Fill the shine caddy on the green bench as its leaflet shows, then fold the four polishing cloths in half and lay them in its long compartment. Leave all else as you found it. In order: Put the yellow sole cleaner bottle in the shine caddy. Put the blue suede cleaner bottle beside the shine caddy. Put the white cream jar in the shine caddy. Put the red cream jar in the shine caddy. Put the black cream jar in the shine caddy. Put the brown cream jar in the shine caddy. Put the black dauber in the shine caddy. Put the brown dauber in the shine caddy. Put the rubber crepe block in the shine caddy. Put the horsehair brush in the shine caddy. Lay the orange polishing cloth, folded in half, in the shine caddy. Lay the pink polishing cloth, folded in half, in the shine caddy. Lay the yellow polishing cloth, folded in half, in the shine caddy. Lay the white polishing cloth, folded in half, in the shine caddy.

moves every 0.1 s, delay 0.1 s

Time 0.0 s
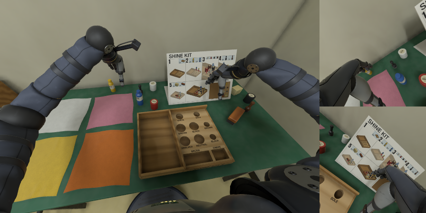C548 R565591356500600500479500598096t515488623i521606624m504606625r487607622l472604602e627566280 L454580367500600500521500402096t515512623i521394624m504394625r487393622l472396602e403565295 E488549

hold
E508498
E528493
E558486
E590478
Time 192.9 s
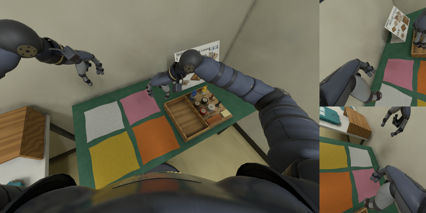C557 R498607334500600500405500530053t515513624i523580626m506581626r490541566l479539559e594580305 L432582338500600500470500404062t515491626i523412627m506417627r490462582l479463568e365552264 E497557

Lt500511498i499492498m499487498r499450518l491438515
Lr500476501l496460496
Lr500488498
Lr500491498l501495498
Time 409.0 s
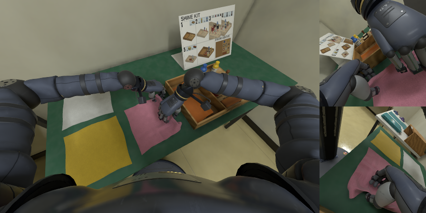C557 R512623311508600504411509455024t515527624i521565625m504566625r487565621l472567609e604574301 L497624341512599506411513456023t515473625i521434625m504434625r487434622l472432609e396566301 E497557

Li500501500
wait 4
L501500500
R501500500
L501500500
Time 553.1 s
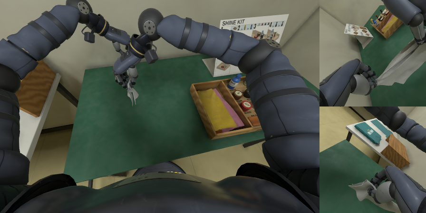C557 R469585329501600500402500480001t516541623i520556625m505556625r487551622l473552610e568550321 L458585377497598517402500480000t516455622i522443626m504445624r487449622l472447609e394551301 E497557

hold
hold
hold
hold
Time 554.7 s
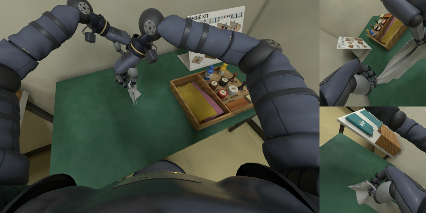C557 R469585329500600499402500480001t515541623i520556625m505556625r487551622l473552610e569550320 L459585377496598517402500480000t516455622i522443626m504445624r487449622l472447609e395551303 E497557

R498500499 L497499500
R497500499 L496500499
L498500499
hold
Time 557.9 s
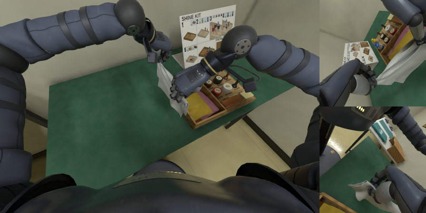C557 R522586313490597521409500458001t516541623i521556625m505556625r487551622l473552610e620556289 L501576356483592535410500457000t516455622i522443626m504445624r487449622l472447609e411538310 E497557

R523503504 L524498504502500501500e522494507
R520503505501500500500 L521499505
R517504506 L518501506501500500500
R515505506 L516503506
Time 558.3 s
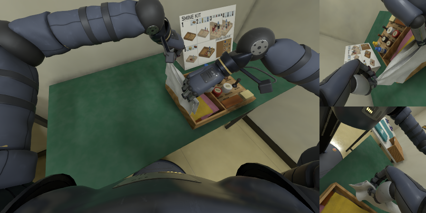C557 R531587315489597523409500458001t516541623i521556625m505556625r487551622l473552610e624556283 L510575358482591537410499457000t516455622i522443626m504445624r487449622l472447609e419536312 E497557

R514506506 L514505506
R514507506 L513507507
R513508506e505499491 L512509507
R512509506500500500500e504498492 L512510506
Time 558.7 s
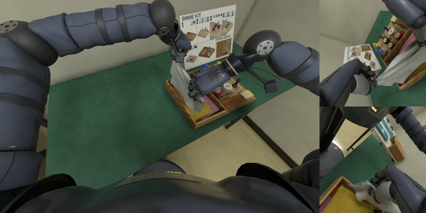C557 R538590318489597523409500458001t516541623i521556625m505556625r487551622l473552610e628557277 L517578361482591538410500457000t516455622i522443626m504445624r487449622l472447609e427538315 E497557

R507507504 L507507503
L502503501
R500500500
hold
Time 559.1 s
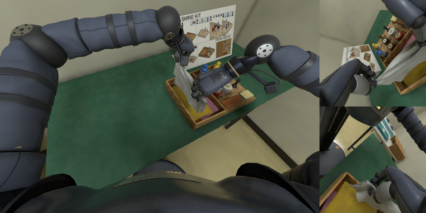C557 R540593319489597523410500457001t516541623i521556625m505556625r487551622l473552610e628557276 L520580362482591538410500457000t516455622i522443626m504445624r487449622l472447609e429539315 E497557

hold
hold
L500500500
hold
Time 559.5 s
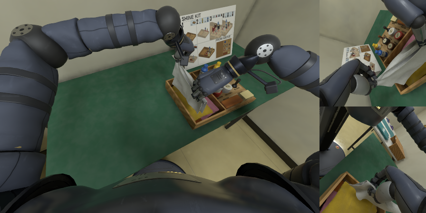C557 R540593319489597523409500458001t516541623i521556625m505556625r487551622l473552610e628557276 L520580362482591538410500457000t516455622i522443626m504445624r487449622l472447609e429539315 E497557

hold
hold
hold
hold
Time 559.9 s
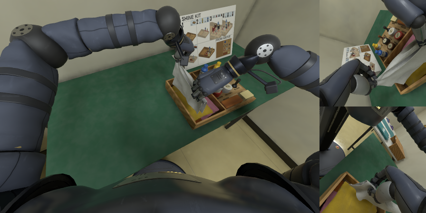C557 R540593319489597523409500458001t516541623i521556625m505556625r487551622l473552610e628557276 L520580362482591538410500457000t516455622i522443626m504445624r487449622l472447609e429539315 E497557

hold
hold
hold
hold
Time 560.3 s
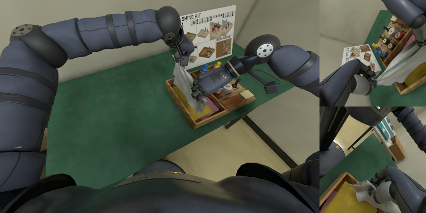C557 R540593319489597523409500458001t516541623i521556625m505556625r487551622l473552610e628557276 L520580362482591538410500457000t516455622i522443626m504445624r487449622l472447609e429539315 E497557

hold
hold
hold
hold
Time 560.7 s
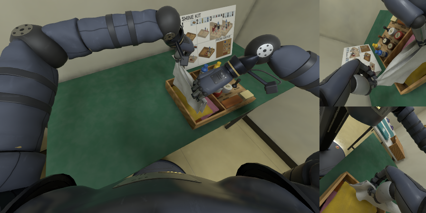C557 R540593319489597523409500458001t516541623i521556625m505556625r487551622l473552610e628557276 L520580362482591538410500457000t516455622i522443626m504445624r487449622l472447609e429539315 E497557

R500506500 L500506500
R500513500 L500512500
R500515500 L500514500
R500513499 L500512500
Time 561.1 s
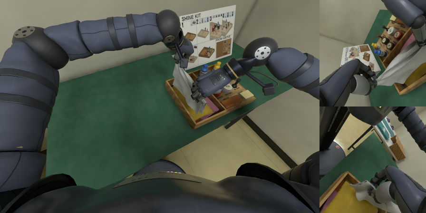C557 R540595319489597523409500458001t516541623i521556625m505556625r487551622l473552610e628557275 L520583362482591538410500457000t516455622i522443626m504445624r487449622l472447609e429540315 E497557

R500511499 L500512500
R500510500 L500511500
R502509501 L502510502
R505507503499500500500 L505509503499500500500
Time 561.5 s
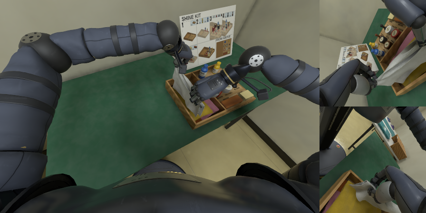C557 R540601319489597523409500457001t516541623i521556625m505556625r487551622l473552610e629559275 L520588362482591538410500457000t516455622i522443626m504445624r487449622l472447609e429544316 E497557

R508506504 L508509504498500499500
R508505503498500499500 L509508505498500499500
R506502502496500498500 L508509505497500498500
R503500502495500498500 L506510505496500498500
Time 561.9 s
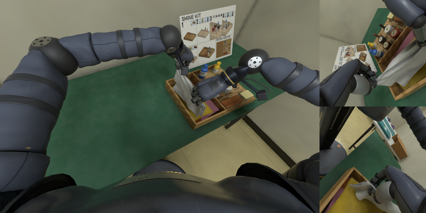C557 R543604321490597520409500458001t516541623i521556625m505556625r487551622l473552610e628560274 L524592364483592535410500457000t516455622i522443626m504445624r487449622l472447609e433547316 E497557

R501500501495500497500 L504510504495500497500
R501500500495500497500 L503509503495500497500
R500500499496500498500 L500508502496500498500
R499500499496500498500 L498507500496500498500
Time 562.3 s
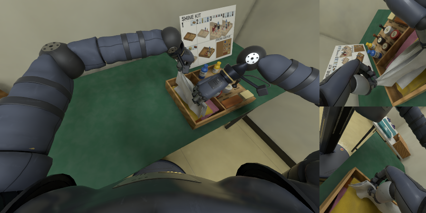C557 R544604321493599514409500458001t516541623i521556625m505556625r487551622l473552610e627560277 L526596365486595529410500457000t516455622i522443626m504445624r487449622l472447609e434550316 E497557

R498500499497500498500 L494505498497500498500
R496500498498500499500 L491505496498500499500e490499499
R494500497498500499500e498498505 L489504495498500499500
R494500496498500499500 L488502494498500499500
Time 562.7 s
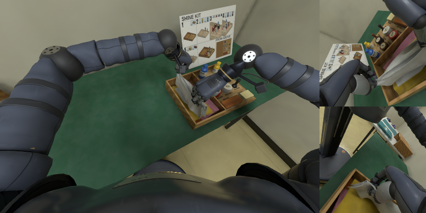C557 R544604320496599509409500458001t516541623i521556625m505556625r487551622l473552610e626560279 L524599364488596525410500457000t516455622i522443626m504445624r487449622l472447609e432551316 E497557

R496500497 L492501496
hold
hold
R501500500
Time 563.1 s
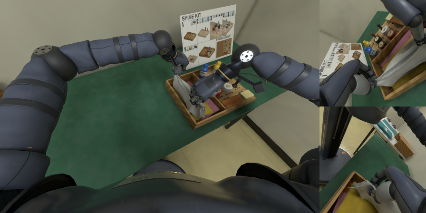C557 R542603319497600507409500458001t516541623i521556625m505556625r487551622l473552610e626559280 L520599363490597523410500457000t516455622i522443626m504445624r487449622l472447609e428551316 E497557

hold
hold
hold
hold
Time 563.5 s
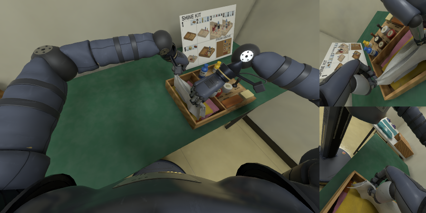C557 R542603319496600507409500458001t516541623i521556625m505556625r487551622l473552610e626559280 L520599363489597523410500457000t516455622i522443626m504445624r487449622l472447609e428551316 E497557

hold
hold
hold
hold
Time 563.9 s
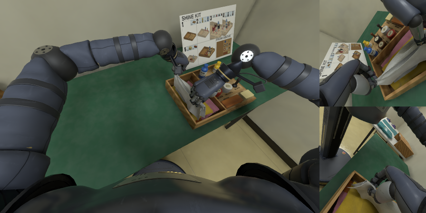C557 R542603319496600507409500458001t516541623i521556625m505556625r487551622l473552610e625559280 L520599363489597523410500457000t516455622i522443626m504445624r487449622l472447609e428551316 E497557

hold
hold
hold
hold
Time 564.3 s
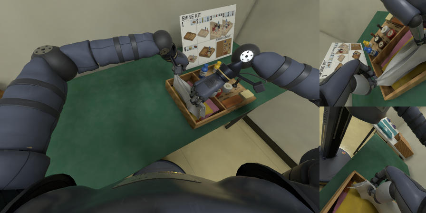C557 R542603319496600507409500458001t516541623i521556625m505556625r487551622l473552610e625559280 L520599363489597523410500457000t516455622i522443626m504445624r487449622l472447609e428551316 E497557

hold
R497502498501500501500 L499500499501500501500
R494504496502500501500 L498500498502500501500
R494505495503500501500 L499501497503500501500
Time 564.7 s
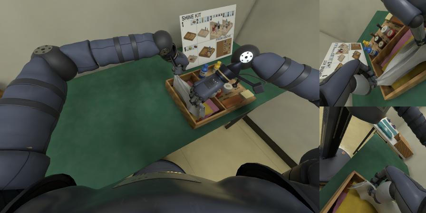C557 R541604319496600508409500458001t516541623i521556625m505556625r487551622l473552610e626560280 L520599363489596524409500457000t516455622i522443626m504445624r487449622l472447609e428551316 E497557

R495506496503500501500 L499501498503500501500
R497507497503500502500 L500501498503500502500
R498507498503500502500 L500501499503500502500
R499507499503500501500 L501501498503500501500
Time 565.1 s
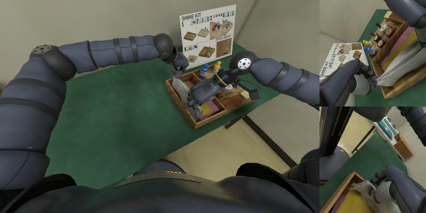C557 R539607317493599513409500458001t516541623i521556625m505556625r487551622l473552610e626561278 L520600362486595529410500457000t516455622i522443626m504445624r487449622l472447609e428550316 E497557

R499507499503500501500 L501501499503500501500
L500501499
R500502499
R500500500
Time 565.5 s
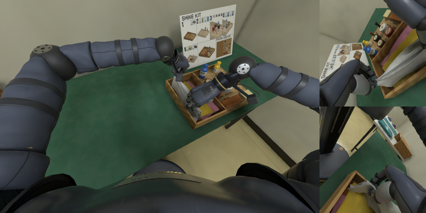C557 R539609317493598516409500458001t516541623i521556625m505556625r487551622l473552610e627561277 L520600362485594531409500457000t516455622i522443626m504445624r487449622l472447609e428550316 E497557

hold
hold
hold
L500500500
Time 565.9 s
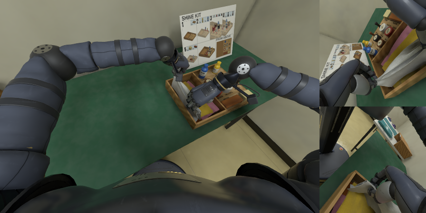C557 R539609317493598516409500458001t516541623i521556625m505556625r487551622l473552610e627561277 L520600362485594531410500457000t516455622i522443626m504445624r487449622l472447609e428550316 E497557

R499500500
hold
hold
L500500500
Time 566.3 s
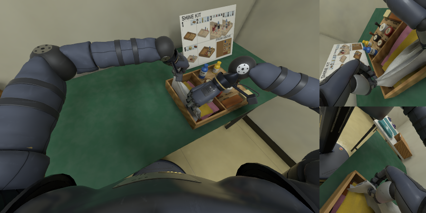C557 R539609317493598516409500458001t516541623i521556625m505556625r487551622l473552610e627561278 L520600362485594531410500457000t516455622i522443626m504445624r487449622l472447609e428550316 E497557

hold
hold
hold
R502503502497500501500 L502504502500500501500
R505505503495500501500 L505507504499500502500
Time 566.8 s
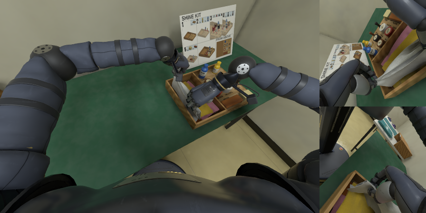C557 R539610318492599514409499458001t516541623i521556625m505556625r487551622l473552610e627562278 L521601362485594531410500457000t516455622i522443626m504445624r487449622l472447609e429551316 E497557

R507506504494500501500 L507509505499500502500
R507506505495500501500 L507508505499500502500
R507506504495500502500 L507508504500500502500
R507506504496500502500 L508508504500500502500
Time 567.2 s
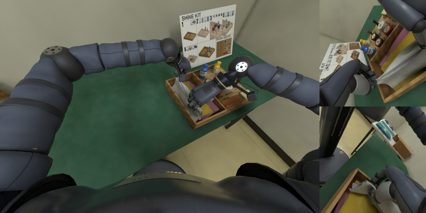C557 R541612319490599508409495458001t516541623i521556625m505556625r487551622l473552610e626562278 L523604364482594529410496457000t516455622i522443626m504445624r487449622l472447609e432552316 E497557

R509506505497500502500 L509508504500500502500
R510506505497499503500 L510507504501500502500
R510505505497499503500 L511507504502500502500
R510504504498500503500 L510506504502500502500
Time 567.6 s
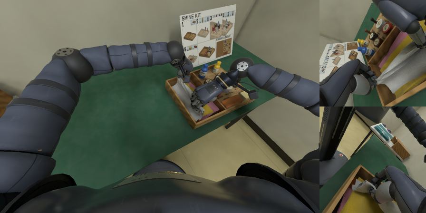C557 R546615321486599502410488458001t516541623i521556625m505557625r487551622l473552610e626564277 L528608366479593531410494457000t516455622i522443626m504445624r487449622l472447609e440553317 E497557

R506503502 L506504503
hold
hold
hold
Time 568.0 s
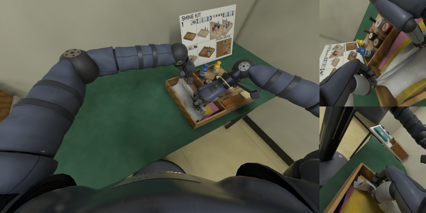C557 R547615322484599501410486458001t516541623i521556625m505557625r487551622l473552610e627564276 L529609367478592531410493457000t516455622i522443626m504445624r487449622l472447609e442554317 E497557

hold
R505502503496500503500 L505503502500500502500
R510505505494499506500 L510507504501501503500
R511506506494499508500 L512509505501501503500e518509499
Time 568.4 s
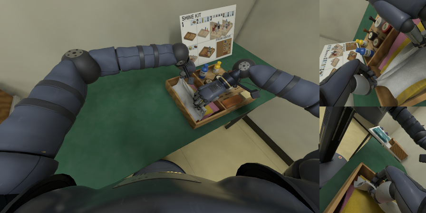C557 R549616322481598498411482459001t516541623i521556625m505557625r487551622l473552610e627565277 L531610367477592532410492457000t516455622i522443626m504445624r487449622l472447609e444554317 E497557

R510506505494500507500 L511508505501500503500e517512498
R509504504495500507500 L509506504501500502500
R508503504496500507500 L508505503501500502500
R508503504497500506500 L507504503501500502500
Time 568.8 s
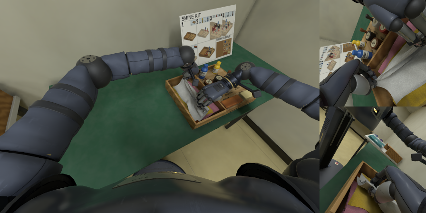C557 R552618324470595490414469460000t516541623i521557625m505557626r487551622l473552610e626567277 L535613369473591533410489458000t516455622i522443626m504445624r487449622l472447609e451558316 E497557

R507503503498500505500 L506503503
R504502501499500503500 L504502502
hold
hold
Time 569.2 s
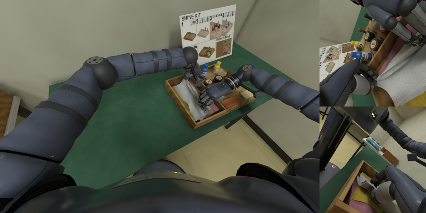C557 R554619325465593488416463461000t516541623i521557625m505557626r487551622l473552610e626569276 L537614370472590533410488458000t516455622i522443626m504445624r487449622l472447609e455559315 E497557

R500499500500500500500
R500500500
hold
hold
hold
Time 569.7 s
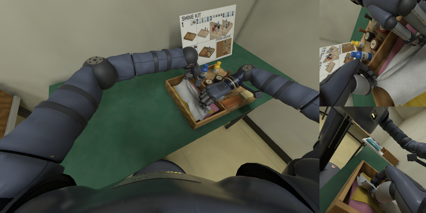C557 R555619325465593488416463461000t516541623i521557625m505557626r487551622l473552610e626569276 L537614370472590533410488458000t516455622i522443626m504445624r487449622l472447609e455559315 E497557

hold
R500499499501500498500 L499498500501500499500
R499498499501500497500 L499496500
R499498500501500498500
R500499500
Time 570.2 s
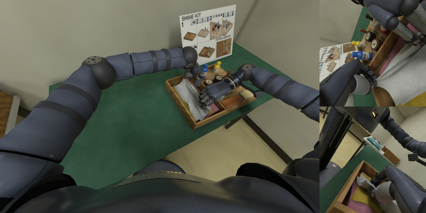C557 R554619325467594488415465460000t516541623i521557625m505557626r487551622l473552610e626568276 L537613370473590534410489458000t516455622i522443626m504445624r487449622l472447609e454558315 E497557

hold
hold
hold
Rt501509496i500493497m500497498r500503500l499504500 Lt501492496i499508497m501501499r500497500l500497500
Rt500496500i500502499m500504499r501508500l499511500 Lt500505500i499500499m501496500r500492500l500492500
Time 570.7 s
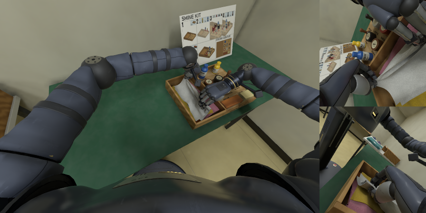C557 R554619325467594489415465460000t516541623i521557625m505557626r487551622l473552610e626568276 L537613370473590534410489458000t516455622i522443626m504445624r487449622l472447609e454558315 E497557

Rt499487502i500509500m500509500r500514500l499514500 Lt499513502i499495500m500492501r500492499l500489500
Rt499486502i500510500m500509500r501509499l501509500 Lt500515502i499493500m500492501r500491500
Rr500508500l501507500 Lm500495501r500494500l500494500
Rt500496500i500503500r500504500 Lt500505501i500498500
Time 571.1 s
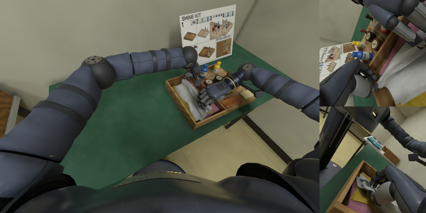C557 R555619325467594489415465460021t515529624i521565625m504565625r488563622l472566610e626568276 L537613370473590534410489458015t515468624i521438625m504437625r487439622l472436609e454558315 E497557

Lt500501500
hold
Ri500499500 Lt500499500
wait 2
R501498500501500498500 L502500501500500499500
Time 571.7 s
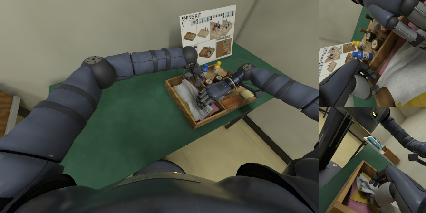C557 R555619325467594489415465460024t515527624i521566625m504567625r487567622l473569610e626568276 L537613370473590534410489458018t515470624i521437625m504436625r487437622l472434609e454558315 E497557

R502497501502500497500 L504501502
R503497502502500496500 L505501502
R504497502502500496500 L504501502501500499500
R504497501502500495500 L504501502
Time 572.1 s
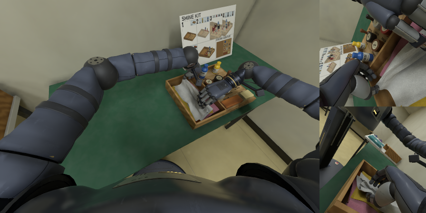C557 R556618326472595491413470460024t515527624i521566625m504567625r487567622l473569610e626567276 L538614371474590534410490458018t515470624i521437625m504436625r487437622l472434609e455559315 E497557

R503497501502500495500 L504501502
R503496502502500495500 L504500501500500499500
R504496502502500495500 L504501501
R503496501503500495500 L504501502501500499500
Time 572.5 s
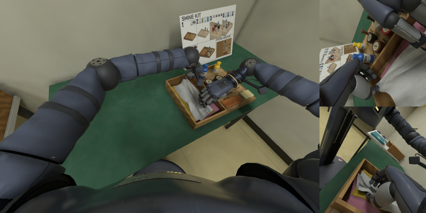C557 R558616327480598494411479459024t515527624i521566625m504567625r487567622l473569610e627565276 L540614372475590535410491457018t515470624i521437625m504436625r487437622l472434609e457560315 E497557

R503496501503500494500 L503501502501500498500
R503495502503500494500 L503500501501500498500
R503495502502500495500 L503500501501500498500
R502497501502500497500 L502500501
